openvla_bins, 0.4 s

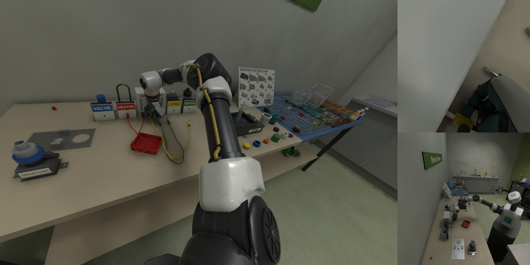R -266 -78 721, -67 61 43, 67 26 69, 0, tips 17 36 105, 19 57 107, 7 45 63, -10 43 56, -22 42 51. Base. Head -67 34. Camera 448, 17 -77 -61

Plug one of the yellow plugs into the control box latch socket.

127 127 129 128 128 128 0 129 128 129 128 128 128 128 128 128 128 128 128 128 128 128 128 128 128 128 128
